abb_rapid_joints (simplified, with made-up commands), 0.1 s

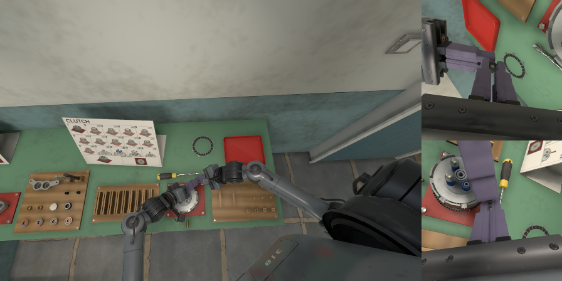R joints -21 12 -11 97 -34 -29 142, 351 -90 937, 45 53 -72, 89 -23 38, 4. L joints 6 11 -30 74 -56 -16 54, 352 -57 951, 3 -82 -58, 45 53 -72, 10. Torso joints 695. Base. Head -39 69. Camera 203 -36 1803, 28 -23 -93, -64 -77 0
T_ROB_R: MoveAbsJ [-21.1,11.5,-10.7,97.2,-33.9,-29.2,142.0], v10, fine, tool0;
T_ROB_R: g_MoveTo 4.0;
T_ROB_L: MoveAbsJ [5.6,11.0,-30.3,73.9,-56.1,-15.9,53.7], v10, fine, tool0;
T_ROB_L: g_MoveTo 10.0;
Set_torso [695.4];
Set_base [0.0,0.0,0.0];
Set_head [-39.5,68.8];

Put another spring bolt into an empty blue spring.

T_ROB_R: g_MoveTo 18.0;
T_ROB_L: MoveAbsJ [5.7,11.0,-30.3,73.8,-56.1,-15.8,53.7], v10, fine, tool0;
T_ROB_L: g_MoveTo 0.0;
